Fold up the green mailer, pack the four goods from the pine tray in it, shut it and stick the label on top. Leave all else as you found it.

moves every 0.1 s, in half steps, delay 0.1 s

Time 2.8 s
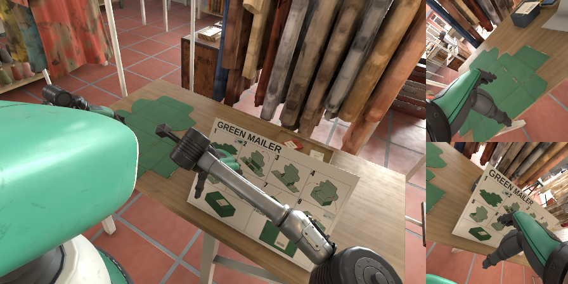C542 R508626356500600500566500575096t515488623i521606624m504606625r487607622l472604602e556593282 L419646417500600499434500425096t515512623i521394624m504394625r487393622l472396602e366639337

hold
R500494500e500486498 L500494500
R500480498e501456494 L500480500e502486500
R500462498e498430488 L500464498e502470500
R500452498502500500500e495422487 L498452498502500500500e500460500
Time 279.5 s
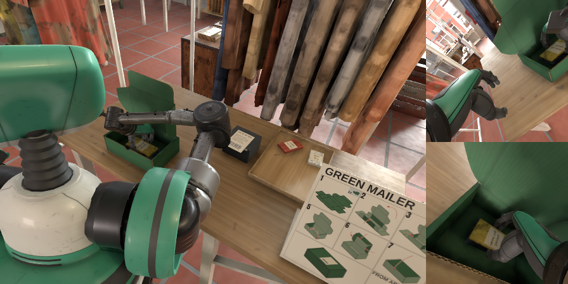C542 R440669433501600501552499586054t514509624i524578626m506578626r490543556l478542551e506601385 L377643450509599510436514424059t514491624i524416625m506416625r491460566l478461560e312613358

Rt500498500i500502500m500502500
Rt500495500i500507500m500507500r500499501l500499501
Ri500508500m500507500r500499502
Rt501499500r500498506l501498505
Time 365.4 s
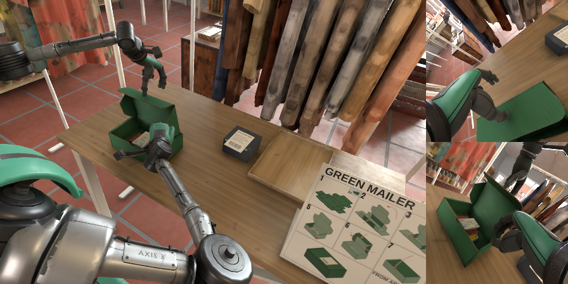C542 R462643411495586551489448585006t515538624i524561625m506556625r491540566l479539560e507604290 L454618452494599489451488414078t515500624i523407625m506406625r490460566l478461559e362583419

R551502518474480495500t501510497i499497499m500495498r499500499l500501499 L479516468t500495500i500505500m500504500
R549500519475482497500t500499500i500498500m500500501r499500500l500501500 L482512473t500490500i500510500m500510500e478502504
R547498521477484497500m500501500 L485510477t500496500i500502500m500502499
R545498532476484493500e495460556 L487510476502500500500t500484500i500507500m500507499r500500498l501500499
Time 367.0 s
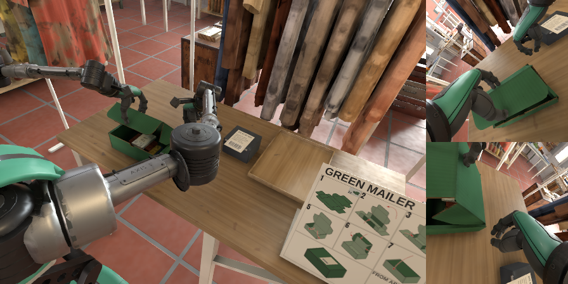C542 R488645436503600494455507589004t515537625i524556625m506556625r490540566l478539560e496582336 L441631429502600504451505413059t514495624i524421625m506421625r490460566l479461559e343592419

Lr500500498
R500498500 Lt500494499i500503500m500503499l500500499
Lt500495499i500504500m500504499
L500500500t500495500m500504500r499499499l500499499
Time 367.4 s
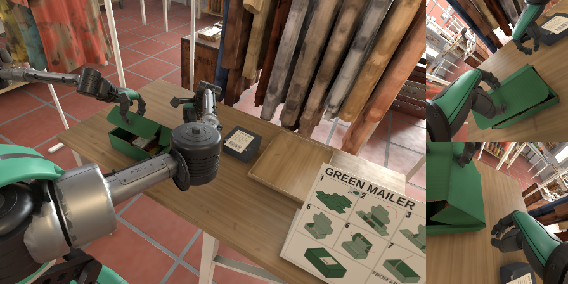C542 R488645436503600494455507589004t515537625i524556625m506556625r490540566l478539560e496582336 L440633428505599509451510413043t515481624i524424625m506424624r491460563l478461557e341593418

R498500500 Lt500496500i500504500m500504500r499499498l501499498
R477502515 Lt500496500i500504500m500504500r500499498
R450504533e470496533 Lr500500497l500499498
R433506542e460496543 Lt500498500r500499498l500500498
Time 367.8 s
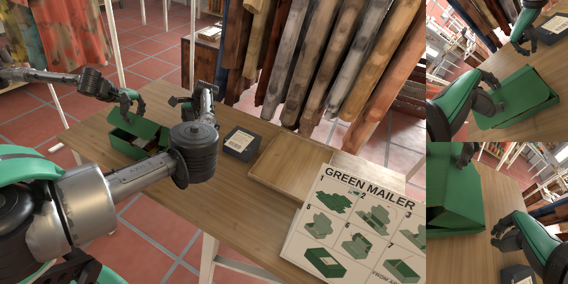C542 R485646438503600494455507589004t515537625i524556625m506556625r490540566l478539560e495582337 L440633428505599509451510413037t515478624i524427625m506427625r490459561l479460555e341593418

R433506542 Lt500499500r500500499l500500499
R446516534 Lt500501500m500502500r500500501l501501501
R464524524 Lr500500502
R482528512 Li500501500m500501500r500500502l500501502
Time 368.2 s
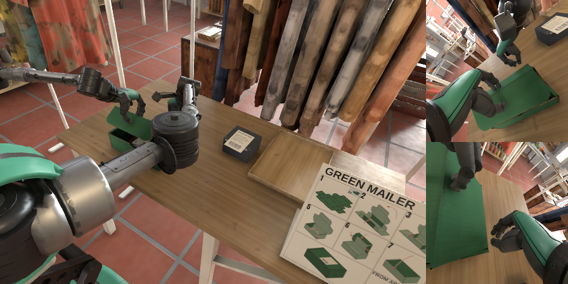C542 R472649446503600494455507589004t515537625i524556625m506556625r490540566l478539560e486583346 L440633428505600509451510413036t515478624i524428625m506428625r490459560l479460555e341593418

R493524504 Lt500501500r500500502l500500502
R498522500 L500502500505500497500r500501502l500500502
R500518500 L500504500511500494500
R500512498 L500510500518500490500t500503500i500495500m500495500r500500501
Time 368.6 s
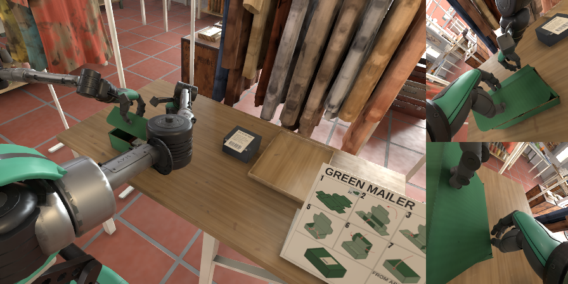C542 R470654447503600494455507589003t514538624i524556625m506556625r490540566l478539560e483586348 L440633428506599512451513414037t515480624i524428625m506428625r490459563l479460557e341593418

R500510498 L500520500525500485500t500503500r500500501
L500524500529500482500l500500501e487516495
Rt503497500 L500520498531500483500t500499500i500501500m500500501r500500502
L500518498531500483500t500497500m500502500l500500501
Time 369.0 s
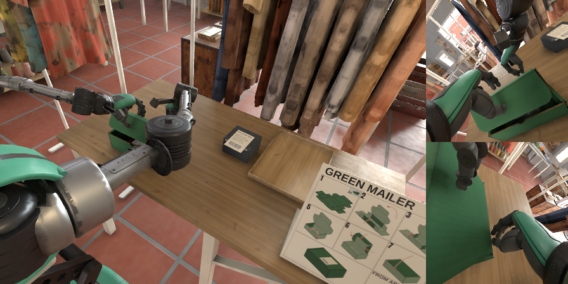C542 R470654447503600494455506589002t513539624i524556625m506556625r490540566l478539560e482587348 L440636429516594530454534418045t515483624i524424625m506423625r490460564l478460558e338596417

Rt504496501 L500518498531500481500i500502500m500503500l500500501
L500516498529502482500t500497501
Rt505496502 L500514498525502485500t501497501i500501500
Rt505495502 L500512500516500491500
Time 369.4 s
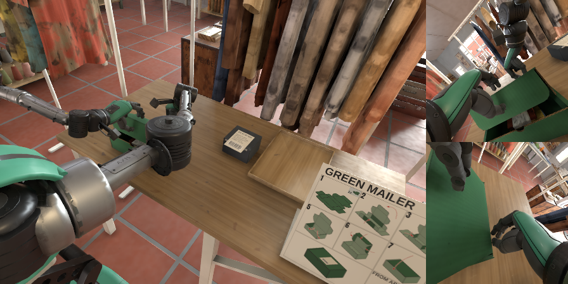C542 R470655448503600494455506589002t513539623i524556625m506556625r490540566l478539560e482587348 L441639429527583549459556428040t514481624i524426625m506426625r490459566l478460559e336601415

L502508502509500496500
Rt506495502 Lt501498500
hold
Rt506494502
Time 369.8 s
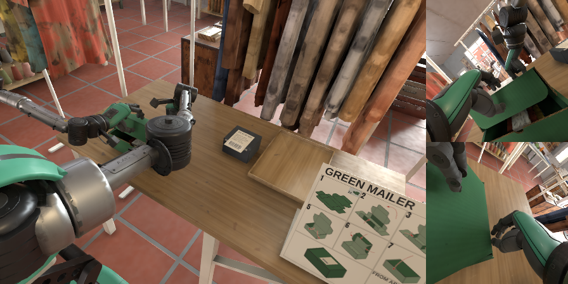C542 R470654448503600494455506589003t514539624i524556625m506556625r490540566l478539560e482587348 L441639428530579554460561432039t514480625i524426625m506426625r490459566l478460559e336603414

L501502504
Rt506494501 Lt502500500m500499500
L498510500505498495500
Rt507493501 L495518497511500492500t502501500i500499500
Rt507493502 L494524493513500493500t502501500m500499500
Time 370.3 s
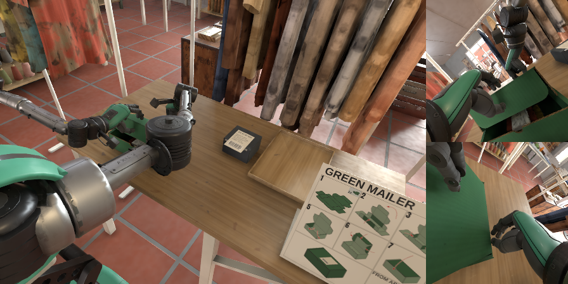C542 R470654448503600494455506589003t514539624i524556625m506556625r490540566l478539560e482587348 L440640428530578555462563432039t515480624i524426625m506426625r490459566l478460559e336604414

R499506496 L494522493511500494500t502501500
L494520493509500494500t501501500e501506496
L495516495507500496500t500502500i500499500m500499500
R497508496 L497514495505500497500t500502500
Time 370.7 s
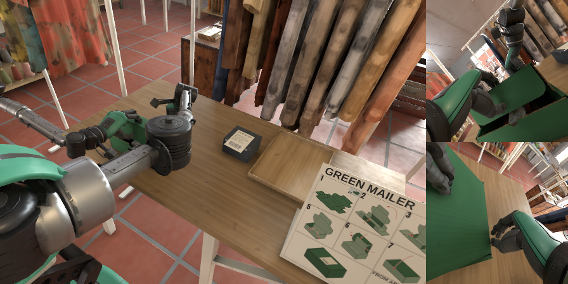C542 R470654448503600494455506589004t516537624i524556625m506556625r490540566l478539560e482587348 L439644426534572561465570438041t516481624i524425625m507425625r490459566l478460559e336606413

L497516495504500497500t500502500
Rt504494502 L497516496504500497500
L499514496t499501501
L499512496504500499500
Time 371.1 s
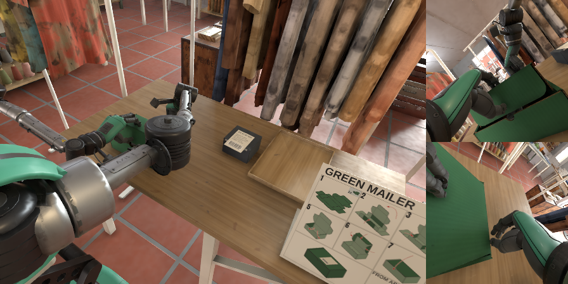C542 R470654448503600495455506589004t516537624i524556625m506556625r490540566l478539560e482587348 L438647425535569563466572440044t516483624i524424625m507424625r490459566l478460559e336608412

Rt503495501 L499512496
hold
hold
Rt503495501 L500502502
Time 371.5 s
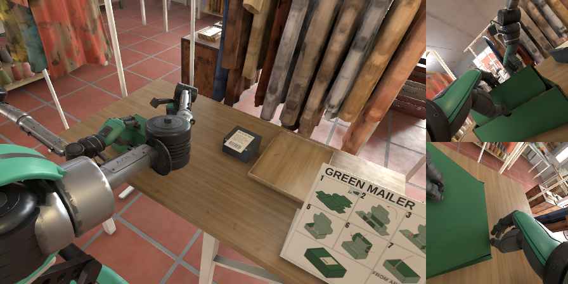C542 R470654448503600494455506589005t516537625i524556625m506556625r490540566l478539560e482587348 L438649424536568564466573441044t515483625i524424625m507424625r490459566l478460559e336609411

Lt500499499
Rt502495501
Rt502496501 L500504500505500497500t499499499
L498510498509502494500t499501500i500498500m500498500
L497510496t499504500i500495500m500496500
L499506496498502500500i500495500
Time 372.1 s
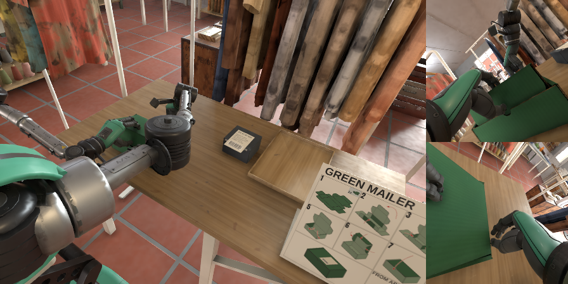C542 R470654448503600494455506589005t516537624i524556625m506556625r490540566l478539560e482587348 L438650424537566566467576443045t515483624i524423625m507423625r490459566l478460559e336610410

L499502496491502506500t500504500i500498500
L499500496486500509500
L499500494484500509500t501500500
R499510496t502497501 L499500494484500509500
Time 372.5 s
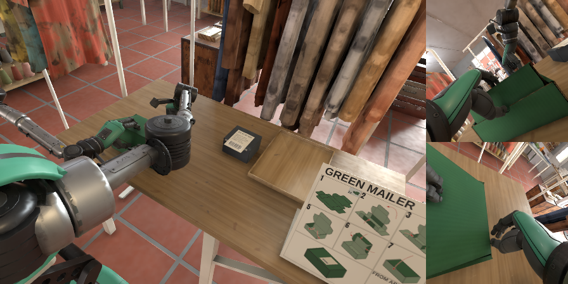C542 R470654448503600494455506589005t516537624i524556625m506556625r490540566l478539560e482587348 L437651423536569563465572441053t515487624i524419625m507419625r490459566l478460559e335610411

L499500494482500512500e500486508
L497502495480500512500i500502500
L497502496476500513500i500503500m500503499
Rt501497501 L497502496475500515500
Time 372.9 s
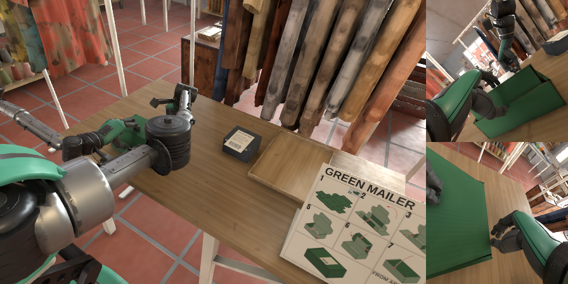C542 R470654448503600494455506589005t516537624i524556625m506556625r490540566l478539560e482587348 L436651421530580551459559431054t515487624i524418625m507418626r490459566l478460559e334607412

L497504495475500515500
L497504495477500515500i499503500m499503500
L499504496480500512500
Rt501498501 L499506496484500509500
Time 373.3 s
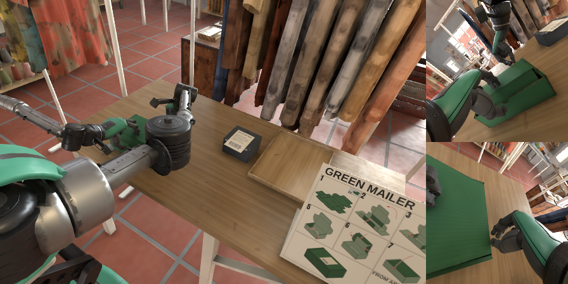C542 R470654448503600494455506589005t515537624i524556625m506556625r490540566l478539560e482587348 L435652420520591535454541421053t515487624i524420625m506419625r490459566l478460559e334605413

L497510496486500509500e503490505
L497510496487500507500
L500514498491500506500i501499500
L498518500495500503500m501503500
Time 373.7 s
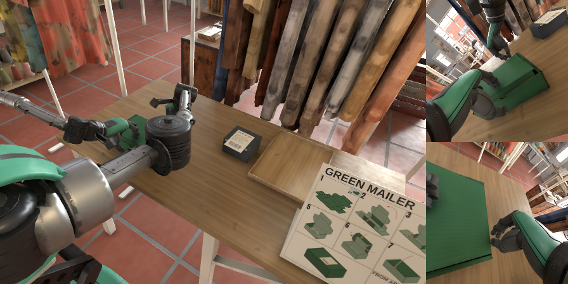C542 R470654448503600494455506589004t515537625i524556625m506556625r490540566l478539560e482587348 L435654418514596525451529417052t515487624i523421625m506419625r490459566l478460559e335603414

L498520500495500503500
L500518498i500499500
L502512498m500501500
L500506500498500500500
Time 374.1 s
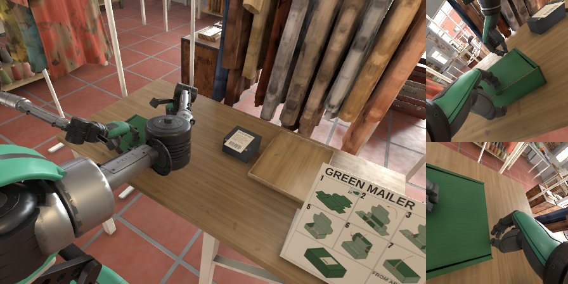C542 R470654448503600494455506589004t515537625i524556625m506556625r490540566l478539560e482587348 L434658418512597521451525416051t515487624i524420625m506421625r490459566l478460559e335604413

R502512498 L500506500
hold
hold
R496486493t501493501i500504500m500504500 L500482502m500501501
R497462486500502500500t501486500i500510500m500510500 L499458506498502502500t500497500i500503500m500503500
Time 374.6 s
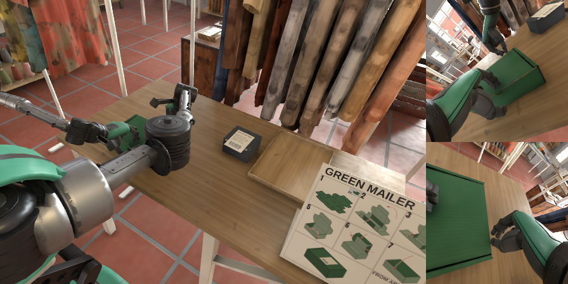C542 R470654447503600494455506589004t515537625i524556625m506556625r490540566l478539560e482587348 L434658417512597521451525416052t515487624i524420625m506420625r490459566l478460559e335605413

R510454482508508498500t500484500i500512500m500512500e548460468 L498456519497512505500t500491500i500508500m500507500
R524466477514514499500t499492499 L492470532496524509500t500488500i500512500m500512500
R537480472520522498500t499499499 L488482541494530511500t500489500i500512500m500512500
R547492472526526499500 L487488548492532512500t500490500i500511500m500511500e462456506
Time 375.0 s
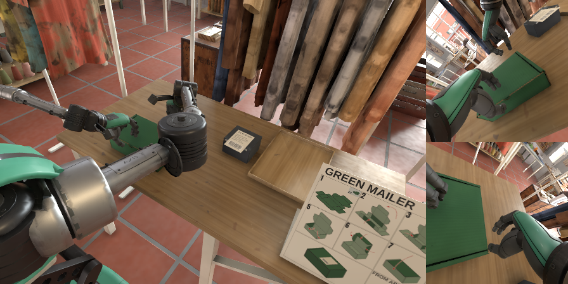C542 R472647444504600499461502592031t516522625i524568625m506568625r490540566l478539560e492581341 L433651421510598518442520421037t515479624i524427625m506428625r490459566l478460559e331599415

R551498471528526498500 L488490549492532512500t500492500i500505500m500506500
R553498471526526499500 L488490549492532512500t500498500i500504500
R551498471526526499500 L487488548492534510500t500497500
R547500470528526498500 L487488548492534510500t500497499i499504499m500503499
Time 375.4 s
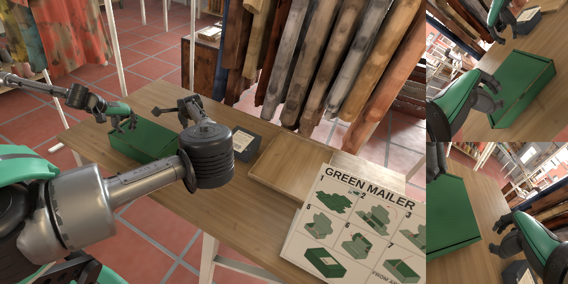C542 R484646439507598518479483596030t515524624i524569625m506569625r490540566l478539560e503576328 L430649432504599511423510436017t515470624i524437626m506438626r490459566l478460559e324591415

R547500470528526498500 L487490548492532512500t500499500i500501500m500501500
R552498473528526498500 L489490547494532511500t500498499i500502499m500502499
R554500473528526496500 L489490547494534511500t500492498i500504499m500503498r500500498l501500498
R552500473528528496500 L487490548492534512500t499500500i500499500m500499500r500500501l501501501
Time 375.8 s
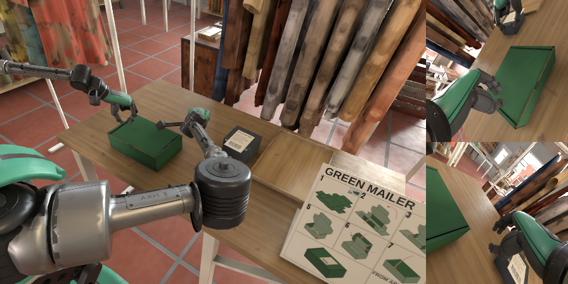C542 R494645433513592537498463593030t515524624i524569625m506569625r490540566l478539560e509585313 L427646442498600505410500457013t516468624i524440625m506440625r490459566l478460559e323586416

R554498473528528496500 L487490546492534512500t499502501r500500501
R554500473528528496500 L489490545492534512500l500500501e530490508
R554500473528528496500 L489490547494534511500t500502501e537492509
R552500475530528496500 L490490543494530509500e538496508
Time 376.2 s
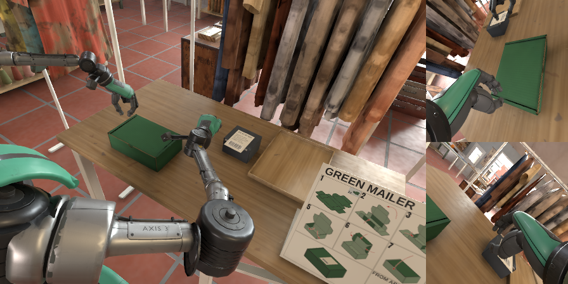C542 R504644429522584550512447584030t515524624i524569625m506569625r490540566l478539560e509599301 L425645451491600501403491479012t515467624i524440625m506439625r490460566l479461560e328584418

R552502475528528496500 L495494526495520505500
R552502475528528496500 L498496509
R554500473530528496500
R548500474528526496500
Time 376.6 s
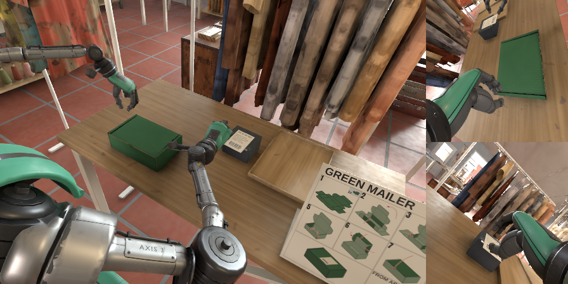C542 R517643423536570562528429565030t515524624i524569625m506569625r490540566l478539560e505608294 L423643458486599499401486497014t515468624i524439625m506439625r490460566l479461559e333583419

R530502486516516499500e491514498
R511502496e499502504
Re500500502
R500502500500502500500
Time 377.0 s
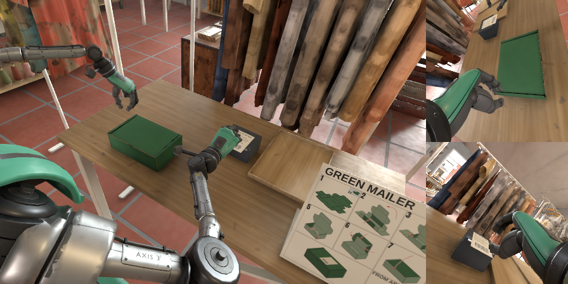C542 R524643420544562566534421551030t515524624i524569625m506569625r490540566l478539560e503612293 L423643458486599499401486497014t515468624i524439625m506439625r490460566l479461559e333583419

hold
hold
R501526496509502494500
R501554494520502486500
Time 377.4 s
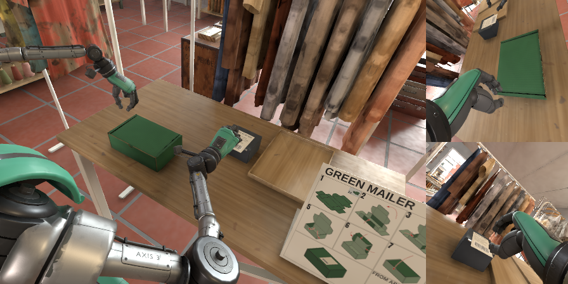C542 R524643420544562565535421551030t515524624i524569625m506569625r490540566l478539560e503612293 L423643458486599499401486497014t515468624i524439625m506439625r490460566l479461559e333583419

R501562496521502483500
R502556502520502486500
R509540513514500489500
R515522523509500494500
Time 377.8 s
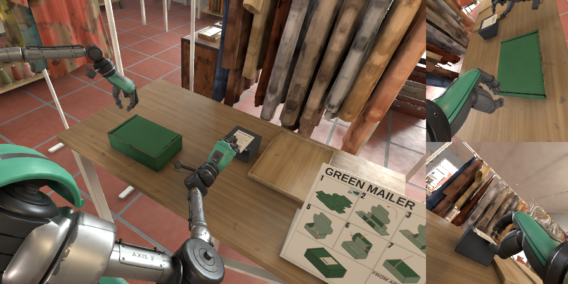C542 R525654419551547572527412538030t515524624i524569625m506569625r490540566l478539560e497621297 L423643458486599499401486497014t515468624i524439625m506439625r490460566l479461559e333583419

R520508529
R517502525
R511498514
hold
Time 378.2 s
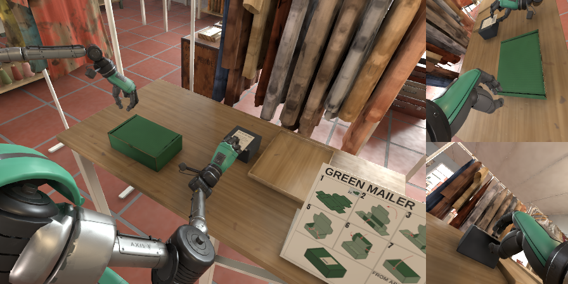C542 R529658425552542574525409534030t515524624i524569625m506569625r490540566l478539560e494622305 L423643458486599499401486497014t515468624i524439625m506439625r490460566l479461559e333583419

hold
Rt500502500i500498500m500497500
Rt500504500i500496500m500495500
Ri500496500m500495500
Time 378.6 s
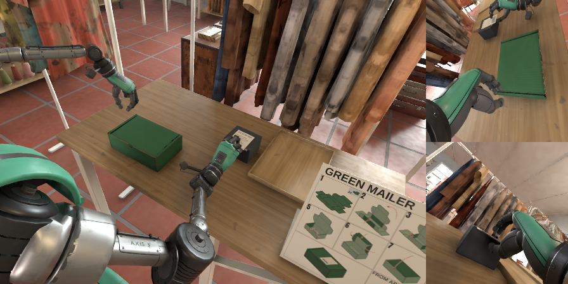C542 R529657426552543574525410535028t515525624i524568625m506568625r490540566l478539560e493622305 L423643458486599499401486497014t515468624i524439625m506439625r490460566l479461559e333583419

Rt500504500i500495500m500495500
Rt500503500i500495500m500495500
Rt500503500i500495500m500495500
Rt500503500i500495500m500495500
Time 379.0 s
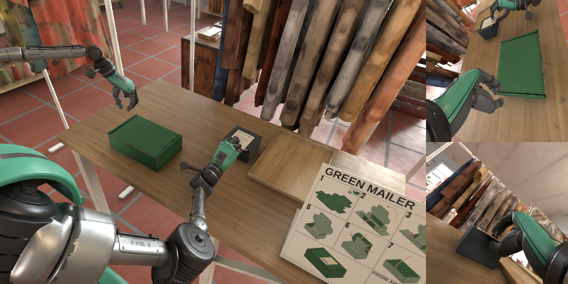C542 R530657426552543574525410535017t515530624i524562625m506561625r490540566l478539560e493622305 L423643458486599499401486497014t515468624i524439625m506439625r490460566l479461559e333583419

Rt500503500i500495500m500495500
Rt500504500i500495500m500495500
Rt500504500i500495500m500495500
Rt500504500i500495500m500495500
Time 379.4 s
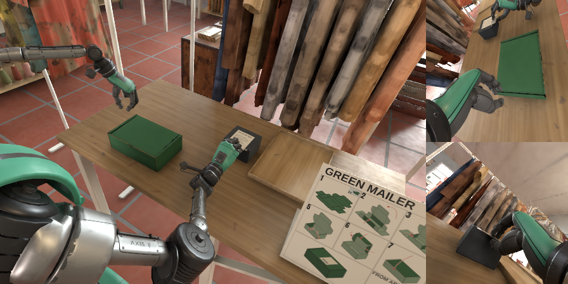C542 R530657426552543574525410535007t515534624i524556626m506555626r490540566l478539560e494622305 L423643458486599499401486497014t515468624i524439625m506439625r490460566l479461559e333583419

Rt500504500i500495500
Rt499504500m500499499
Rt500502499i499498499m500497498
Rt500507497i499496498m499495497r500500498l501501499
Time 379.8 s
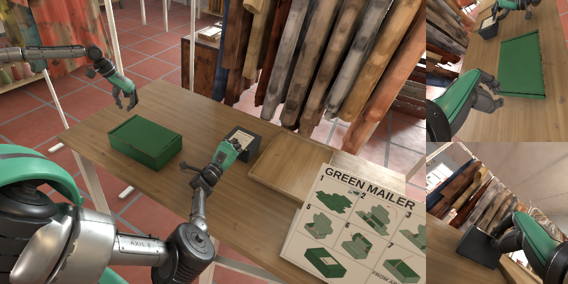C542 R529657425552542574525409534002t515536625i524552626m507553626r490540566l478539560e494622305 L423643458486599499401486497014t515468624i524439625m506439625r490460566l479461559e333583419

Rt501512496i498493497m499493497r500500497l501500497
Rt501514496m499492497l501500497
Ri498493497r500500497l501500497
Rt502512496r500500497
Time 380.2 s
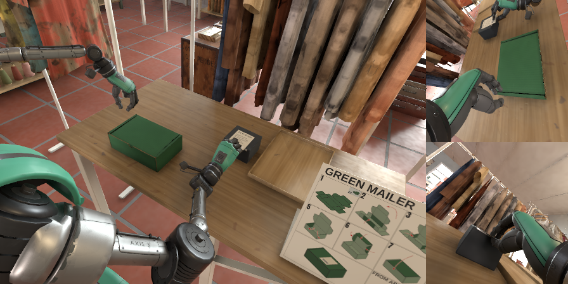C542 R529657426552542574525409534000t515538624i524552626m506552626r490540563l479539557e494622305 L423643458486599499401486497014t515468624i524439625m506439625r490460566l479461559e333583419

Rm499492496l500500498
Ri498493497r500500497l500500498
Rl500500498
Rm500492496r500501497l500501498
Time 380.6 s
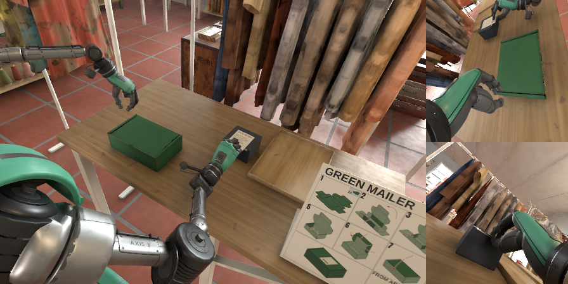C542 R529657426552542574525409534000t515539624i524552625m505552626r490540560l479539554e494622305 L423643458486599499401486497014t515468624i524439625m506439625r490460566l479461559e333583419

hold
hold
Rt501511496r500501498l500501499
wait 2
Rr500502499l500501499
R499500496
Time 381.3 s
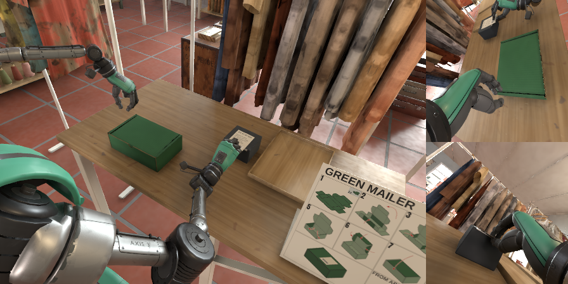C542 R529657426552542574525409534000t516539624i523551625m506552626r490541556l478541552e494622305 L423643458486599499401486497014t515468624i524439625m506439625r490460566l479461559e333583419

R497496495
R494490491
R492486489e511490485
R489482486
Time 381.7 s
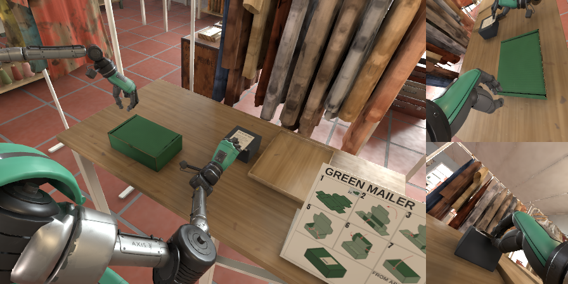C542 R529656425552542574525409534000t515539624i523551625m506551626r490543556l478542551e494622304 L423643458486599499401486497014t515468624i524439625m506439625r490460566l479461559e333583419

R491474486
R491470487502500498500
R492462489
R492456489504500497500
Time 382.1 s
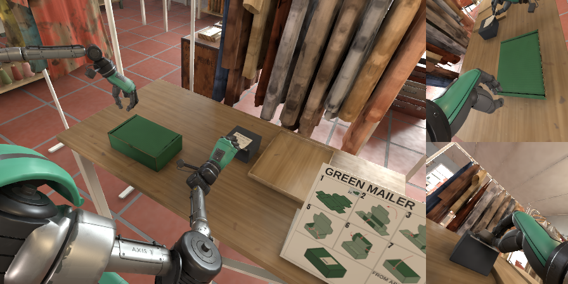C542 R527650422553542574524409534000t515539624i523551625m506550625r490543556l478542551e497620300 L423643458486599499401486497014t515468624i524439625m506439625r490460566l479461559e333583419

R492452489505500497500
R494446489509500494500
R494444491509498494500
R497464496505498495500
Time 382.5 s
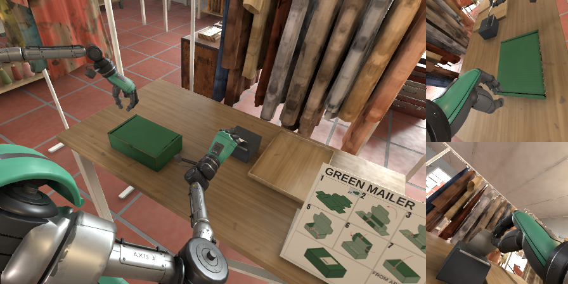C542 R526640420554537576522407530000t515539624i523551625m506550625r490543556l478542551e499618295 L423643458486599499401486497014t515468624i524439625m506439625r490460566l479461559e333583419

R500488500504500497500
hold
hold
R456502505504500497500 L502500502
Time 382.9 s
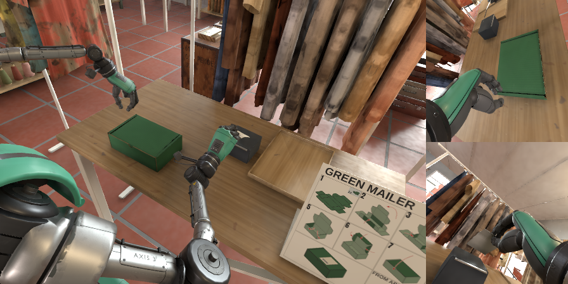C542 R525636419554534577520406528000t515539624i523551625m506550625r490543556l478542551e500617294 L423643458486599499401486497014t515468624i524439625m506439625r490460566l479461559e333583419

R413504512505498497500e483520516 L507500503500502500500
R395504515507496496500e478524521 L505500503
R395504515507496494500e474528524 L500498502
R395506513507498494500
